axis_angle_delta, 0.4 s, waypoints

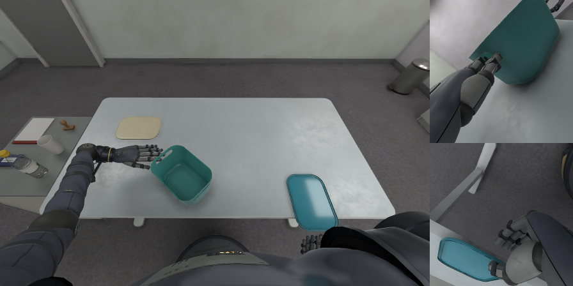R 134 -390 752, 96 -27 0, 0 0 -100, 25, tips 15 27 125, 21 67 126, 4 67 125, -13 68 122, -28 69 110. L 516 230 782, 5 -49 -87, 11 87 -49, 30, tips 56 -104 74, 27 -143 97, 5 -153 102, -18 -145 97, -39 -122 87. Camera 122 -11 1448, 57 -9 -82, -15 -99 0

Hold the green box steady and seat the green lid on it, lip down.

right position: 1.9 -0.4 0.1; rotation: -0.87 0.00 0.49 0.2; gripper: 2.5; thumb: 0.0 0.0 0.0; index: 0.0 0.0 0.0; middle: 0.0 0.0 0.0; ring: 0.0 0.0 0.0; little: 0.0 0.0 0.0
left position: 0.0 0.0 -0.2; rotation: 0.91 -0.36 -0.19 0.6; gripper: 2.8; thumb: 0.0 0.0 0.0; index: 0.2 0.3 0.4; middle: 0.0 0.0 0.0; ring: 0.0 0.0 0.0; little: -0.1 -0.1 -0.2
